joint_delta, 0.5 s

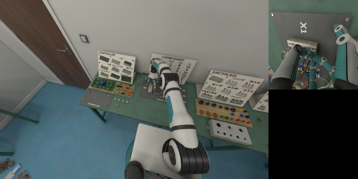R joints -16 81 40 0 76 66, 689 177 894, -28 -7 -96, 63 -77 -12, 1, tips 0 -8 133, 89 -29 145, 4 4 130, -7 9 134, -89 -29 145. Torso joints 827. Base. Camera 13 206 1760, 53 14 -84, 25 -97 0

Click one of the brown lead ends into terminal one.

R500497502500500500518t500490500i520494488m506510503r497505499l478493485 B500500500
